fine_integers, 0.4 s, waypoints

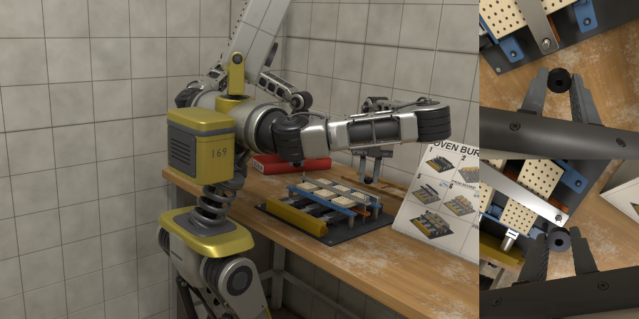R 388 -194 148, 0 0 -100, 71 -70 0, 26. L 387 100 119, 0 -1 -100, -81 59 0, 27. Base. Camera -728 -1010 602, 59 75 -29, 79 -61 3
38768,-19396,14800,28939,12157,-96,2619,38688,10012,11874,14197,-28014,85,2665,0,0,0

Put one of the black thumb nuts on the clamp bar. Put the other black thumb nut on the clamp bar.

38775,-19225,14674,28953,12228,16,23,38735,6439,14814,20089,-24176,53,40,-1,-1,-1
